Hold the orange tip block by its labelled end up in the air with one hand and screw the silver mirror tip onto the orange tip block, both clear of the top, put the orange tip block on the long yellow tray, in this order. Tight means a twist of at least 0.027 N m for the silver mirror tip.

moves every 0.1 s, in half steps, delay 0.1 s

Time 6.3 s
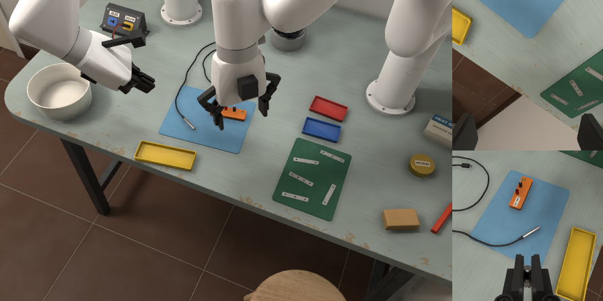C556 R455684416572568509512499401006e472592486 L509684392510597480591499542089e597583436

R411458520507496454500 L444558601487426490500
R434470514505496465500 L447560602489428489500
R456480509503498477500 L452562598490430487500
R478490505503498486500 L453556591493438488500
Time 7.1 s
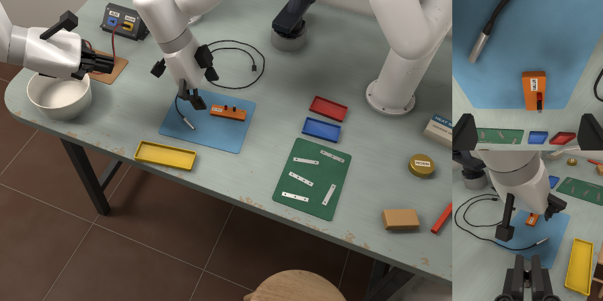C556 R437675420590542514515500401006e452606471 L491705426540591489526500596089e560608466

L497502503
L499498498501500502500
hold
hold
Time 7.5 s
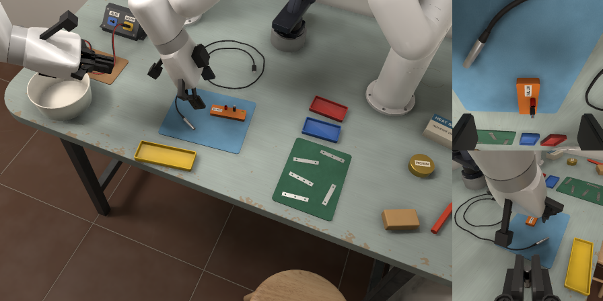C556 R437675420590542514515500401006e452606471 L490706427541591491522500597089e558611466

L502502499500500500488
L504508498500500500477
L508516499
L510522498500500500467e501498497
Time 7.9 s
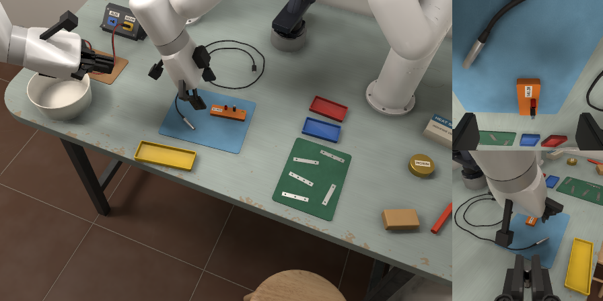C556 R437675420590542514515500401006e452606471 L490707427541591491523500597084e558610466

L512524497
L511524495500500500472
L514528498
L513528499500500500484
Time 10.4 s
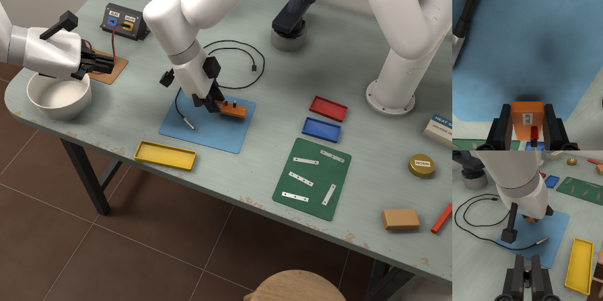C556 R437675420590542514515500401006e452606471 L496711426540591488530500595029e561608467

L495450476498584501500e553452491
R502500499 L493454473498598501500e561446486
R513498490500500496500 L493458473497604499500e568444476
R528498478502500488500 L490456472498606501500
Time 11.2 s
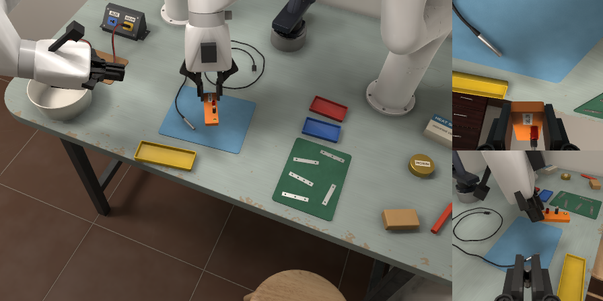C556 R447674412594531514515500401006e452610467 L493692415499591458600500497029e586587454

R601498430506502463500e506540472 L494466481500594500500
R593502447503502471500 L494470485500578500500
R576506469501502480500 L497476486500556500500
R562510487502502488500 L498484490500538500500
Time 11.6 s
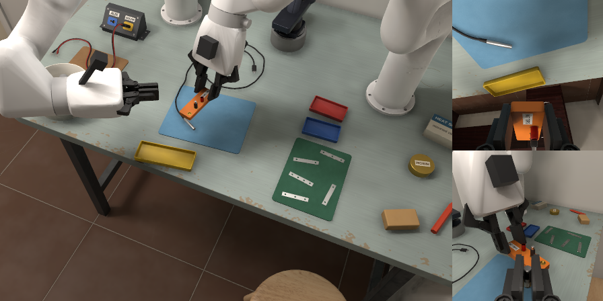C556 R466674399599507515516500401006e453619461 L491685411473591468577500436029e600583435

R542510498 L498492494500520500500
R529506501
R512502502
hold
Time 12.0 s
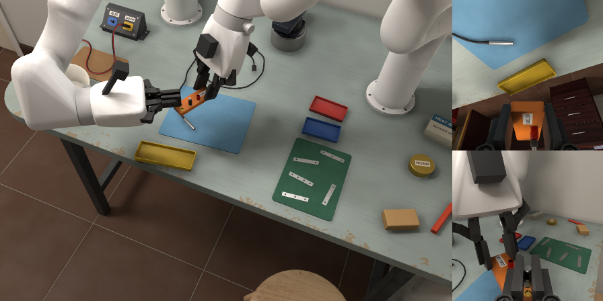C556 R476675397599501515515500401006e457618461 L491683410468591473564500423029e604583429

R500502500
hold
hold
R500506500
R499514498
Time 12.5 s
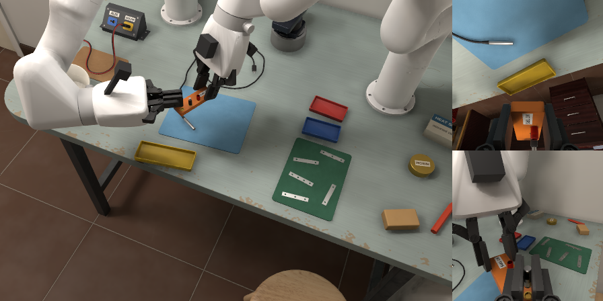C556 R477676397599502515515500401006e457618461 L491683410468591473564500423029e604583430

R500516500499500498500
R500514500
R500510500
R500510500
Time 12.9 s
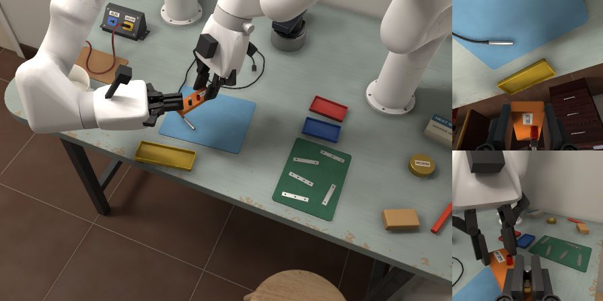C556 R477679397599501515515499401006e456619460 L491683410468591473564500423029e604583430

R500506500
R500506500500504500500
R498504501500520500500e514472514
R499502503501538502500e526444531
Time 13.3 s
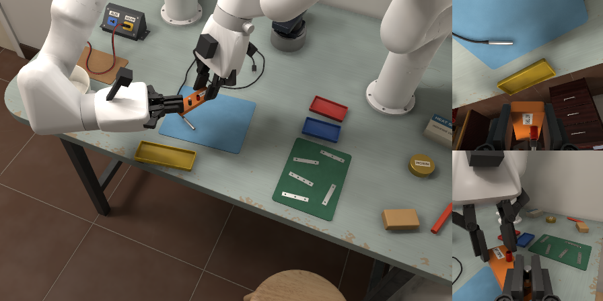C556 R477680397599500513513500401006e456620460 L491683410468591473564500423029e604583430

R497500503501550502500e527430545
R500500504501552502500e525430550
R500500504500552500500
R499500503498550501500
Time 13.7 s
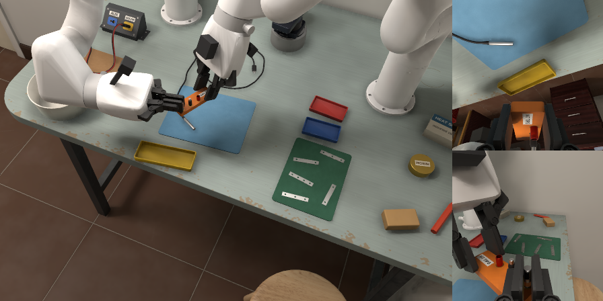C556 R477680398598501478478500402006e461608468 L491683410468591474564500423029e604583429

R500500504501550502500
R500500504501550502500
R500498504500552500500
R502500504500548500500
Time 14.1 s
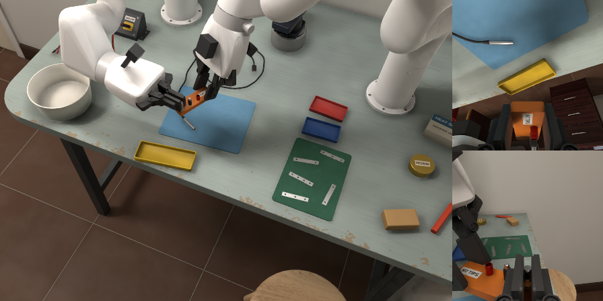C556 R477680398584501445445500416006e465596480 L491683410468591473564500423029e604583430

R501496502501530502500
R498492501
R500490500
R502492499499500498500
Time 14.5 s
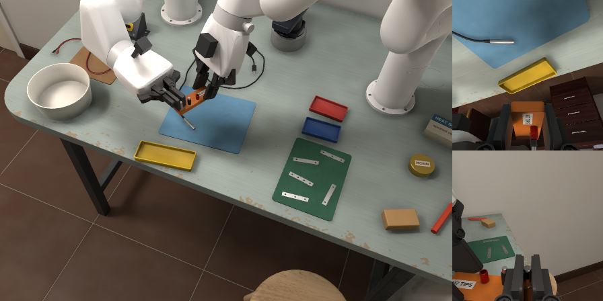C556 R477680399572502431431500428006e466590490 L491683410467590473564500423029e604583430

hold
hold
L504504498
R502500499
R500502500
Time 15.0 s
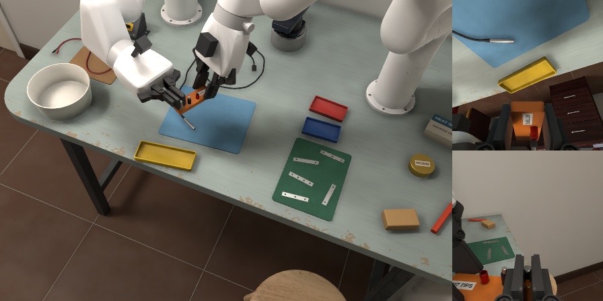C556 R477679399572501431431500428006e466590490 L491682410467590472564500423029e604583429

R500504500500500500510
R500502500500500500507
L502502499500500500500
hold
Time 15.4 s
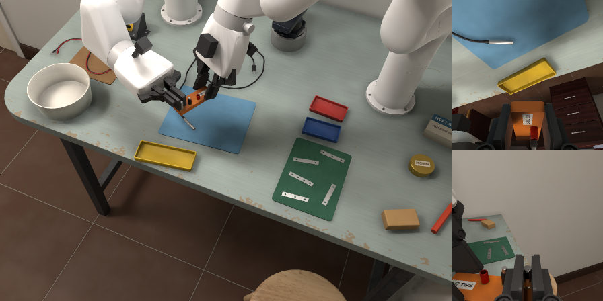C556 R477679399572501431431500428009e466590490 L491683410468591473564500423029e604583429

hold
hold
R500500500504500505500
R500500500511500511500
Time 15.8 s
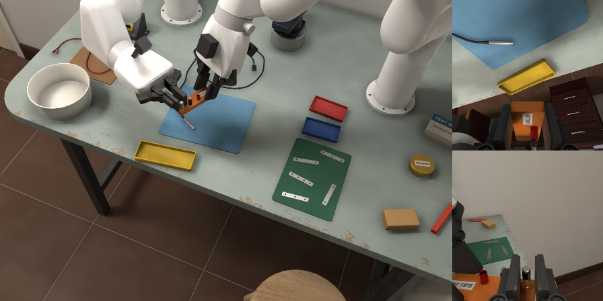C556 R477680399572501431431500428014e466590490 L491683410468591473564500423029e604583429

R504494498519500520500
R506496498533498532500
R505492496541498542500
R502492495545500546500
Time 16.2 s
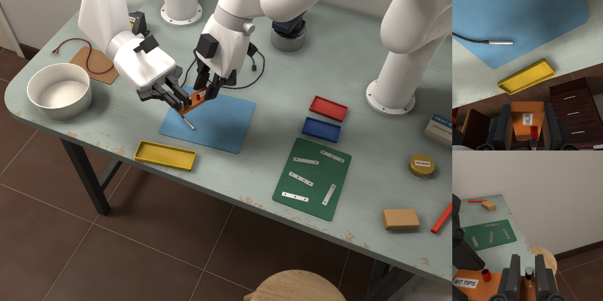C556 R478679399571524434432501427014e467586500 L491683410467591473564500423029e604583429

R506494498547500550500
R507492495545498551500
R504494494544496553500
R505498491544492555500
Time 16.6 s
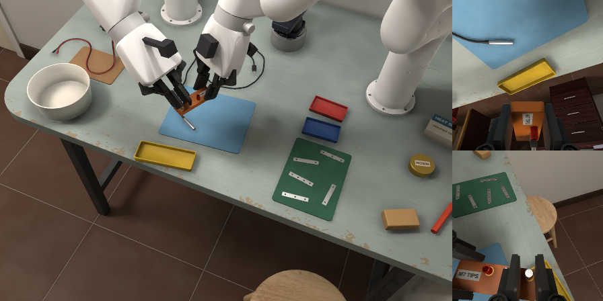C556 R478678398557564448432501427014e466582513 L491683410468591473564500423029e604583429

R510500492544488555500
R508504494545486557500
R506508498543484556500
R504508498542484554500
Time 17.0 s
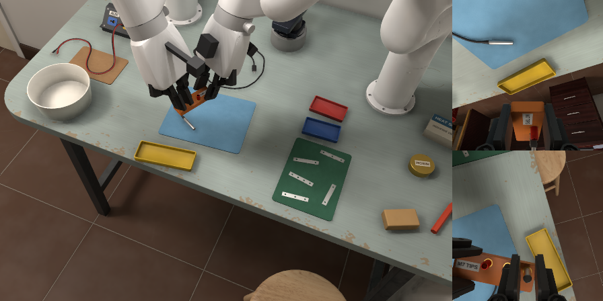C556 R480678396529592475439498421014e469583511 L491683410468591473564500423029e604583429

R502508499536488546500
R502506499527490534500
R500504500517494521500
R501504502510498509500
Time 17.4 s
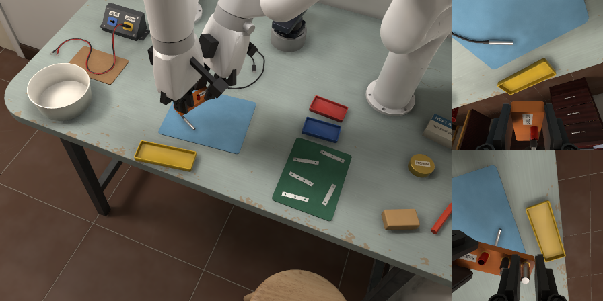C556 R480678396503600497446499416014e474585500 L491683410468591473564500423029e604583429

hold
hold
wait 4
R502502504
hold
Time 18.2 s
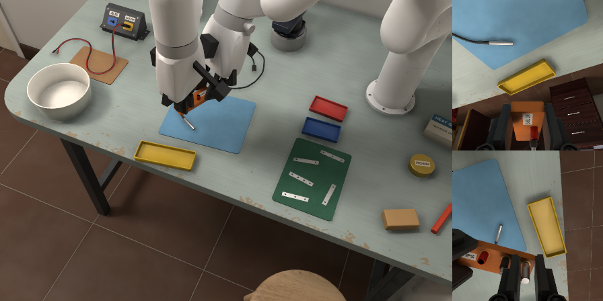C556 R480679396501600500446500416013e475586498 L491683410468591473564500423029e604583429

hold
hold
R499502503500518500487
R497502503500544500500
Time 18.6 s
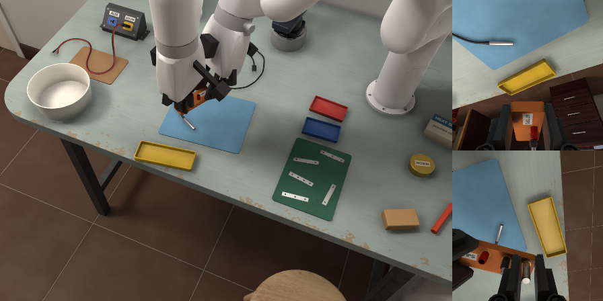C556 R480679396501600500446500416013e475586498 L491683410468591473564500423029e604583429

R496502502500580500500e509500501
R495500498500608500500
R493500499502626499500
R491500499502630499500
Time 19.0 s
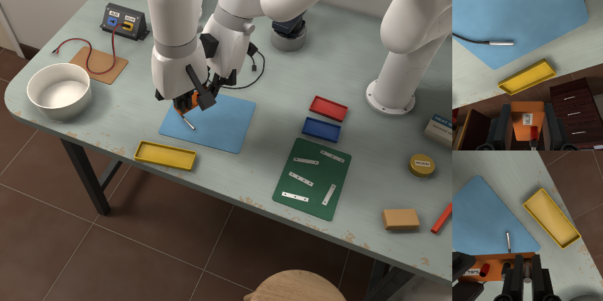C556 R480679396501600500413500451007e476586499 L491683410468591473564500423029e604583429

R492500501503630501500
R492502501501628502500
R491500504501630502500
R492500506500630500500
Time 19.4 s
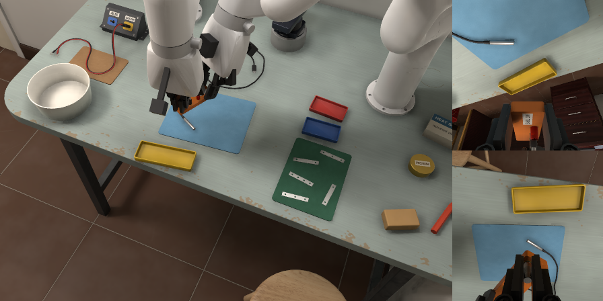C556 R478679396501600500408501538007e477586499 L491683410467591473563500423029e604583429

R492500508502628499500
R495502509502628499500e509498505
R496500510503628501500
R498500510503628501500
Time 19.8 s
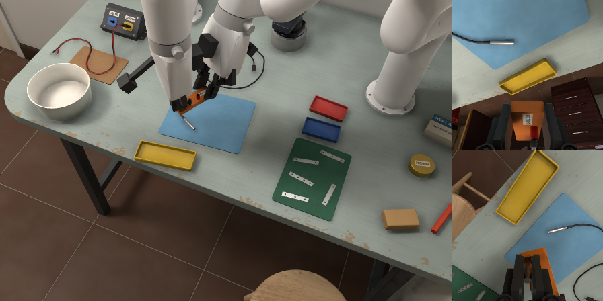C556 R477679397501600500473501596007e477586500 L491683410467591473563500422029e604583429

R500500511502628499500
R502502510502628499500
R504502509502630499500
R505502507503620501500
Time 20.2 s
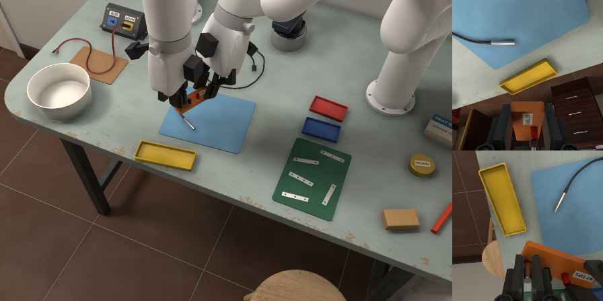C556 R477679399501600499558500581007e477585501 L491683410467591473563500422029e604583429

R502500506502578499500
hold
hold
hold
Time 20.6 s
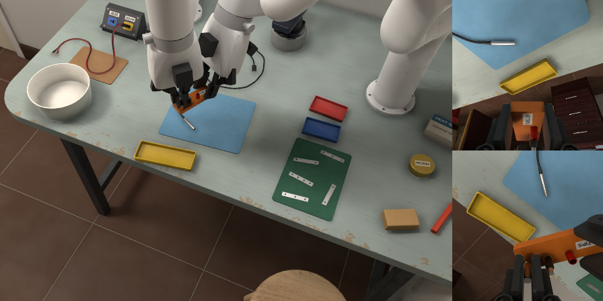C556 R478679400500600499593500536007e478585502 L491683411467591473563500422029e604583429

R499502503502480499510
R498502501502454499507
R495502498502418499500
R495500493500390500500
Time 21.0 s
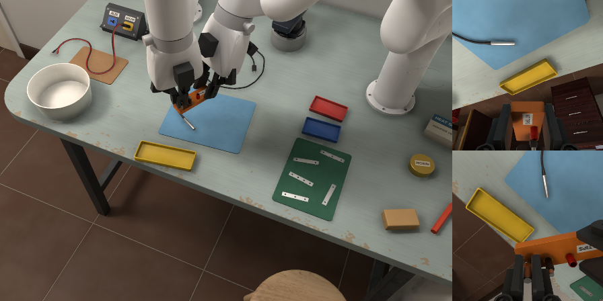C556 R478679400501600500588499548009e478585502 L491683410467591473563500423029e604583429

R496498491498374501500
R497498493498370501500e504502494
R499500492500372500500
R501498491500374500500
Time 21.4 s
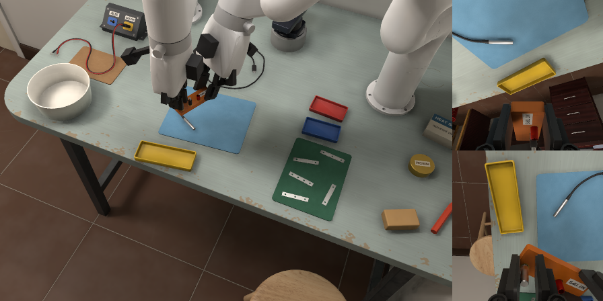C556 R477679398500600500524500597014e477586501 L491683410467591473564500423029e604583429

R502500490500372500500
R503498492499372498500
R506500493500372500500
R507500495498374501500
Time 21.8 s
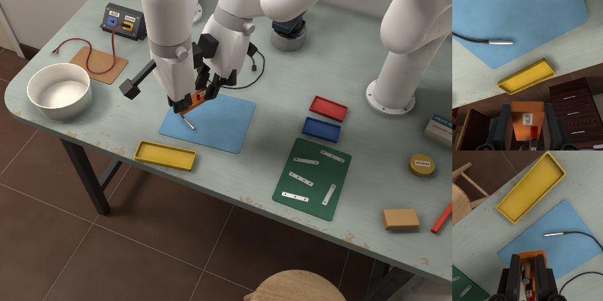C556 R477679397500600500439500579014e477586499 L491683410468591473564500423029e604583429

R509500496497372499500
R506500500499372498500
R506500500500372500500
R510500502500372500500
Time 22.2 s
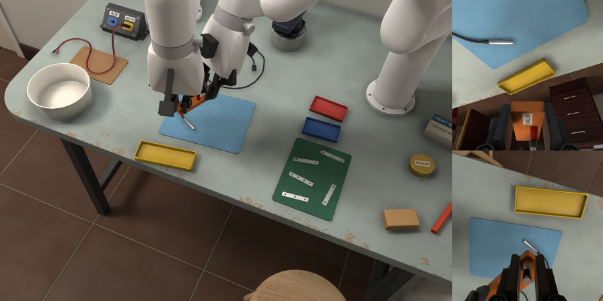C556 R479679396501600500400501502014e476586498 L491683410467591473564500423029e604583429

R508500503500372500500
R504498505500384500486
R502500504500440500500
R496502502500512500500
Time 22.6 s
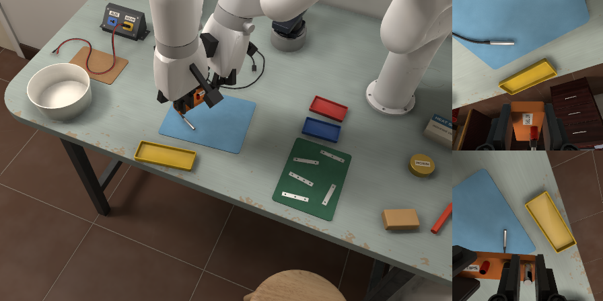C556 R481679396500600500434500425014e475586499 L491683411467591473563500422029e604583429

R493504499500574500500e510502498
R495504498500608500500
R495502498502624499500
R493500499502628499500
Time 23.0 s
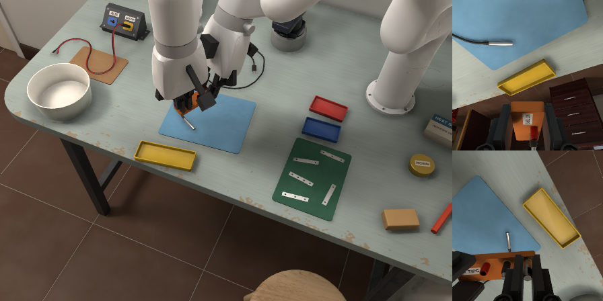C556 R480679396500600500412500452007e476586499 L491683410468591473564500423029e604583429

R491502499500628500500
R492502501501628502500
R491502504501628502500
R492502506501626502500
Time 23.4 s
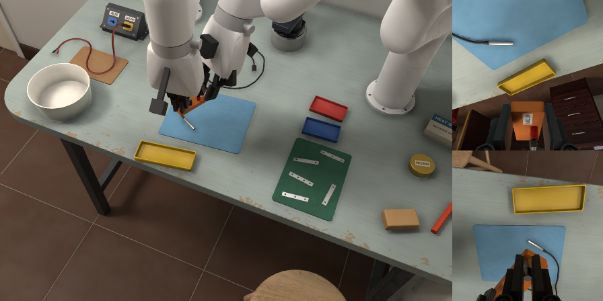C556 R478679396501600500413501549007e477586499 L491683410468591473564500423029e604583429

R492502508500628500500
R493502509502630499500e507498506
R495502509502630499500e509498507
R498502510503628501500
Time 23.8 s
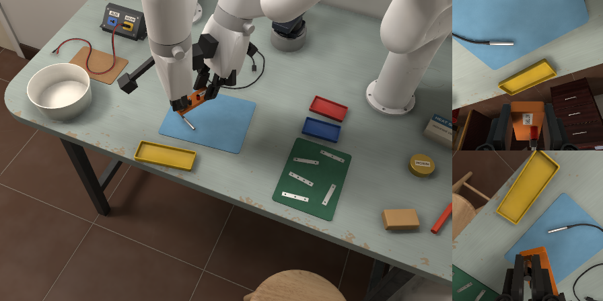C556 R477679397501600500473501596007e477586500 L491683410467591473563500422029e604583429

R499502509503626501500
R502502510503630501500
R503502507503628501500
R505502507503614501510
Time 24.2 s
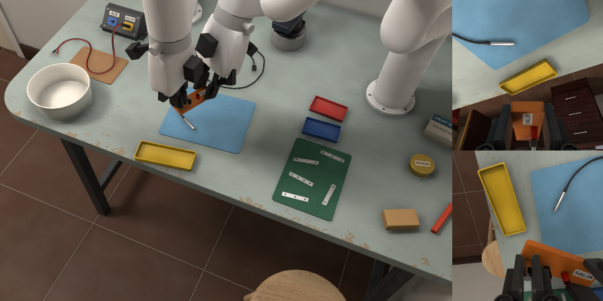C556 R477679399501600500559500581007e478586501 L491683410467591473563500422029e604583429

R502502506500558500507
R499502503500488500500
R496502500500426500500
R498498494500390500500
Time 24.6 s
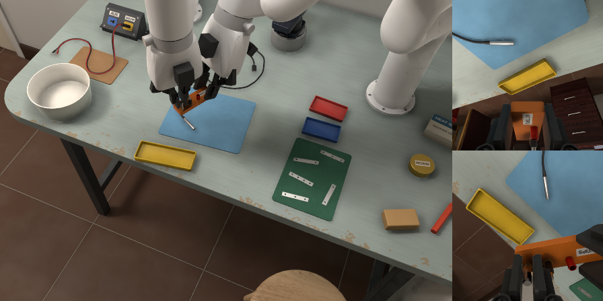C556 R477679400500600500587500548012e478585502 L491683410468591473564500423029e604583429

R495498493500376500500
R496498491500374500500
R501500491500370500500
R501500491500370500500
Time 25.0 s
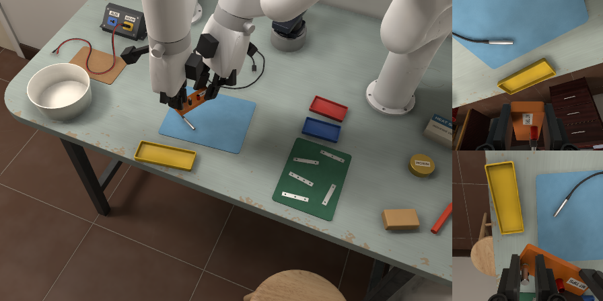C556 R477679399500600500525500597014e477586501 L491683410467591473564500423029e604583429

R502500490499372498500e506504493
R505500491499372498500
R506500493500372500500
R505500496498374501500
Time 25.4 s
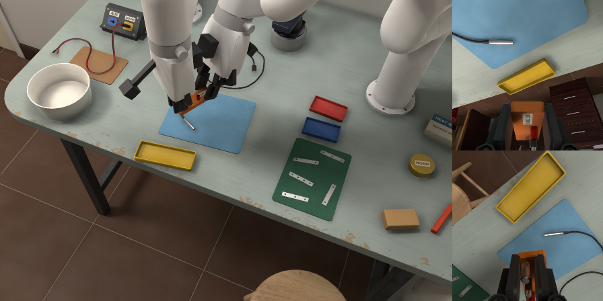C556 R477679397501600500439500579014e478586499 L491683410467591473564500423029e604583429

R507502497500372500500
R508498499499372498500
R511498500500372500500
R508500503498372501500
